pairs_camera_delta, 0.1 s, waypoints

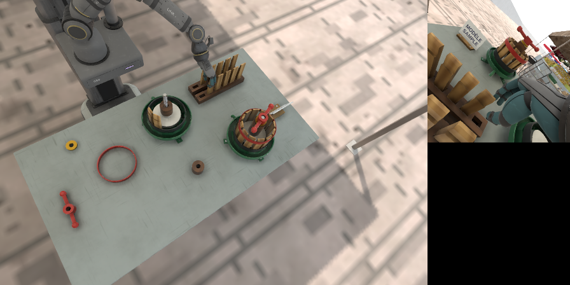R -26 -273 1077, -13 38 91, 56 79 -25, 23, tips 12 21 105, 20 57 105, 5 57 105. Base. Camera 1775, 13 -38 -92

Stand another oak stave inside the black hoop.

position x=+17 y=-2 z=+30 rotation rx=+0.1 ry=+0.2 rz=-0.1 grip=-11 thumb thumb_x=+1 thumb_y=+6 thumb_z=+0 index index_x=+0 index_y=-4 index_z=+0 middle middle_x=+0 middle_y=-4 middle_z=+0 | base forward=-1 left=+0 turn_left=+0.0
